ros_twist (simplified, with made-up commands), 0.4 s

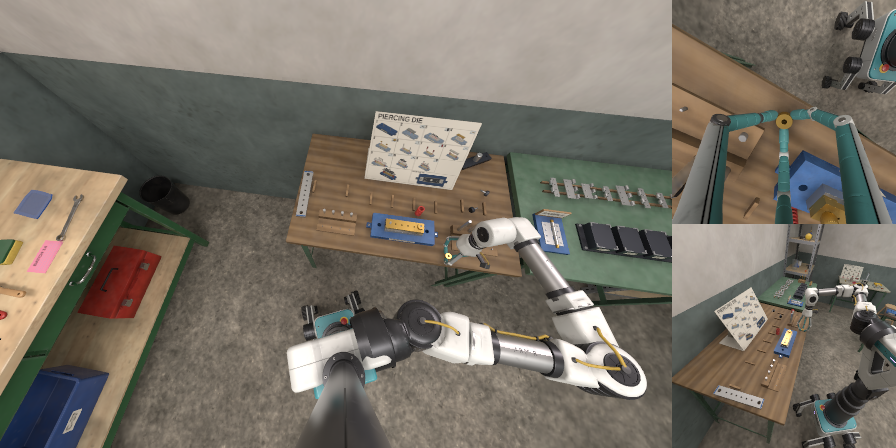R 231 -536 14, 0 1 -100, 40 92 1, 22, tips 0 -17 199, 15 9 199, -15 9 199. Base. Camera 132 -26 938, 36 -9 -93, -26 -97 -1

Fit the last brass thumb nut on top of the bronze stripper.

twist: {linear: {x: 0.004, y: 0.004, z: 0.036}, angular: {x: 0.00, y: 0.00, z: 0.00}}
gripper: {position: 0.007}
thumb: {thumb_x: 0.000, thumb_y: 0.000, thumb_z: 0.000}
index: {index_x: 0.000, index_y: 0.000, index_z: 0.000}
middle: {middle_x: 0.000, middle_y: 0.000, middle_z: 0.000}
cmd_vel: {linear: {x: 0.000, y: 0.000}, angular: {z: 0.000}}
